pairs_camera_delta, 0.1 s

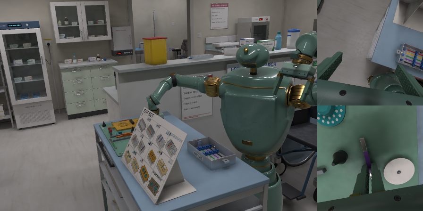R -22 168 1711, 5 95 29, 93 -15 33, 7. L 494 -41 1049, -35 94 6, -50 -24 83, 110. Base. Camera 679, -5 -96 -29

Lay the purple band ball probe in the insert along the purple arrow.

R: position x=+0 y=-7 z=-2 rotation rx=+0.0 ry=+0.0 rz=+0.1 grip=-7 | L: position x=+0 y=+0 z=+0 | base forward=+0 left=+0 turn_left=+0.0
